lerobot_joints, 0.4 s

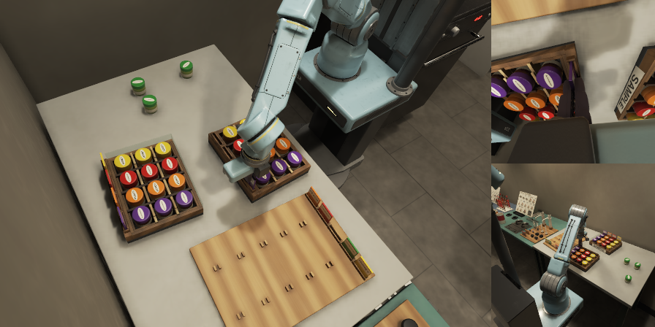R joints -14 47 17 88 -31 55 -68, 588 239 88, 0 0 -100, 100 0 0, 3. Torso joints 531. Base. Camera 914 581 861, -36 -41 -84, -83 55 9
{"j1.pos": -14.1, "j2.pos": 47.0, "j3.pos": 16.6, "j4.pos": 87.8, "j5.pos": -31.1, "j6.pos": 55.2, "j7.pos": -67.7, "grip.pos": 4, "t1.pos": 530.6, "forward.pos": 0.0, "left.pos": 0.0, "turn_left.pos": 0.0}

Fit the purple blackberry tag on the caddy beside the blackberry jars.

{"j1.pos": -14.2, "j2.pos": 47.5, "j3.pos": 16.4, "j4.pos": 88.0, "j5.pos": -31.0, "j6.pos": 54.4, "j7.pos": -67.3, "grip.pos": 0, "t1.pos": 530.6, "forward.pos": 0.0, "left.pos": -0.1, "turn_left.pos": 0.0}
